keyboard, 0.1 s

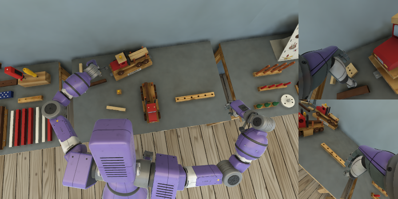R 450 943 174, 0 100 0, -35 0 94, 15, tips 15 32 125, 24 62 126, 6 61 125, -10 41 66. L -367 1089 493, 1 100 0, 46 -1 -89, 75, tips 15 -1 125, 24 -92 126, 7 -92 126, -10 -40 66. Base. Camera 1181, 0 97 25, 100 0 0

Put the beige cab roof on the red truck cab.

L> a11 f8 w5 q3 x1
